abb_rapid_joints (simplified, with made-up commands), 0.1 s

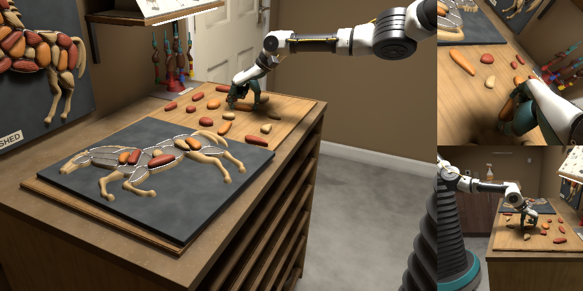R joints 19 49 54 58 -49 -21, 446 -646 28, 0 0 -100, 98 -18 0, 38, tips 15 12 125, 15 84 125, 6 44 75, -10 40 66, -22 39 59. Torso joints 443. Base. Camera 540 439 471, -1 -88 -47, -100 2 -1
MoveAbsJ [19.1,49.1,54.1,58.5,-48.7,-21.2], v10, fine, tool0;
g_MoveTo 37.6;
Set_thumb [15.3,11.5,124.7];
Set_index [15.1,84.3,125.2];
Set_middle [5.9,43.9,74.5];
Set_ring [-10.2,40.3,66.2];
Set_little [-21.6,39.4,59.5];
Set_torso [443.0];
Set_base [0.0,0.0,0.0];

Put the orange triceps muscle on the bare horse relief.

g_MoveTo 22.5;
Set_thumb [15.3,17.5,123.7];
Set_index [15.1,77.3,125.2];
Set_middle [5.9,43.9,71.5];
Set_ring [-10.2,40.3,63.2];
Set_little [-20.6,39.4,56.5];
Set_base [-0.1,0.0,0.0];
